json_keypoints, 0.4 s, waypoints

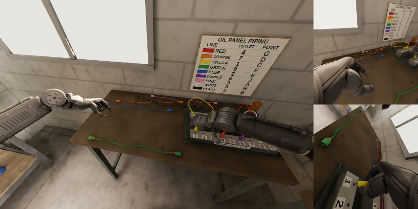R 499 -210 79, 27 -23 -94, 54 84 -5, 4, tips 13 28 104, 13 53 105, 6 36 56, -9 35 50, -18 34 45. L 510 237 177, -21 -60 -77, -96 27 5, 17, tips 13 -19 104, 12 -60 105, 5 -36 62, -8 -34 56, -18 -33 50. Base. Head 0 42. Camera 137 0 571, 74 0 -67, 0 -100 0
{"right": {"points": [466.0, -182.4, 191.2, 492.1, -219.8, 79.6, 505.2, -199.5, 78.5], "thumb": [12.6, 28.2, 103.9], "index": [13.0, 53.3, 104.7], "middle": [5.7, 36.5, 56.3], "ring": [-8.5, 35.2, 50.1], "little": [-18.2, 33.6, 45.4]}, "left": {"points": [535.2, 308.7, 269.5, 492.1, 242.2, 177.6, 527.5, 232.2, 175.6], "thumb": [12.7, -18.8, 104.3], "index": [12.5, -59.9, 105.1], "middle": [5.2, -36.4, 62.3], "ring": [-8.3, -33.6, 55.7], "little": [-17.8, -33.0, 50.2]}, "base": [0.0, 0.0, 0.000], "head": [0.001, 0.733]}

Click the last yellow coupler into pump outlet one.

{"right": {"points": [441.3, -175.5, 173.0, 490.7, -217.1, 71.4, 501.5, -200.3, 71.7], "thumb": [13.2, 32.0, 102.9], "index": [13.5, 49.6, 103.7], "middle": [5.7, 36.6, 56.2], "ring": [-8.6, 35.2, 49.6], "little": [-17.7, 34.1, 45.0]}, "left": {"points": [535.1, 308.9, 269.5, 492.2, 242.2, 177.6, 527.2, 232.4, 175.6], "thumb": [12.6, -18.9, 104.3], "index": [12.5, -60.0, 105.3], "middle": [5.2, -36.3, 61.9], "ring": [-8.3, -33.6, 55.8], "little": [-17.6, -33.0, 50.2]}, "base": [-0.1, 0.0, 0.000]}
